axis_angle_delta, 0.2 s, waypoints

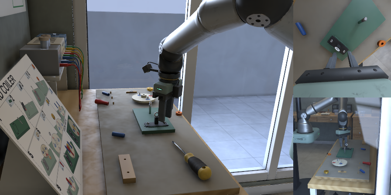R 453 -281 68, 3 -2 -100, -69 -72 -1, 35. Base. Camera 702 558 429, -20 -92 -32, -98 20 3

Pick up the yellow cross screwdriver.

position: -0.1 2.6 0.4; rotation: -0.63 -0.60 -0.50 7.1; gripper: 4.1
